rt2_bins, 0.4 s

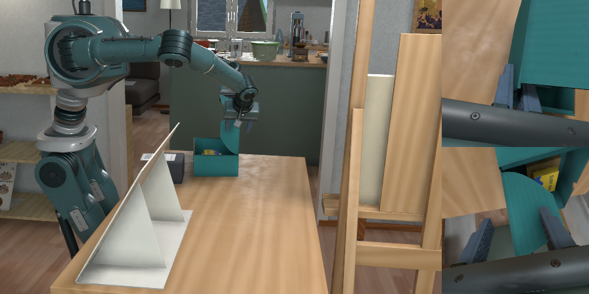R 531 -30 178, -6 64 -77, -100 -4 5, 61. L 532 181 178, 0 -71 -70, -100 -2 2, 7. Base. Camera 414 -1687 590, 4 96 -28, 100 -3 2

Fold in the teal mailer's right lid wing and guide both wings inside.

0 128 150 128 128 128 129 171 128 128 128 128 128 128 242 128 128 128
